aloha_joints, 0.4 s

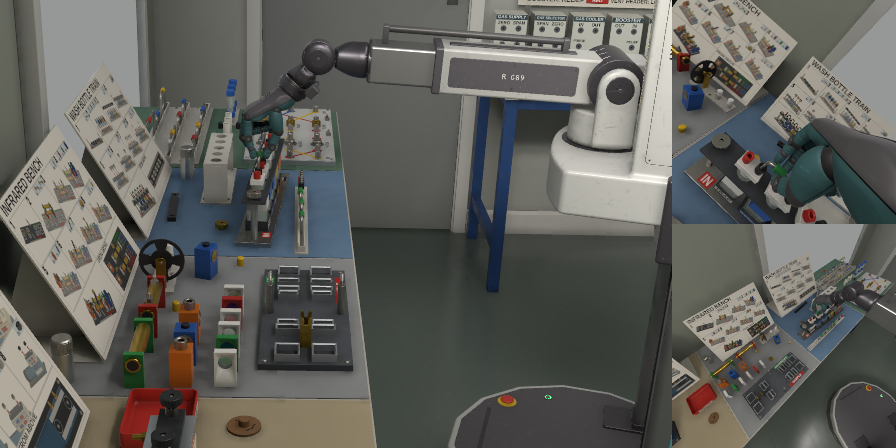R joints -14 92 109 7 -54 -7, 725 202 166, 2 5 -100, 94 34 3, 10, tips 15 36 122, 23 62 122, 6 59 123, -8 29 71, -17 31 63. Torso joints 640. Base. Camera 61 2127 849, 23 -90 -38, -96 -26 3
[-0.240, 1.608, 0.109, 0.119, -0.936, -0.130, 0.10, 0.015, 0.036, 0.122, 0.023, 0.062, 0.122, 0.006, 0.059, 0.123, -0.008, 0.029, 0.071, -0.017, 0.031, 0.063, 0.640, 0.000, 0.000, 0.000]

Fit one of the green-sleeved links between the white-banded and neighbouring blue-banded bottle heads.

[-0.239, 1.610, 0.109, 0.120, -0.938, -0.131, 0.14, 0.014, 0.034, 0.123, 0.023, 0.064, 0.122, 0.006, 0.061, 0.123, -0.008, 0.029, 0.071, -0.017, 0.031, 0.064, 0.639, 0.000, 0.000, 0.000]
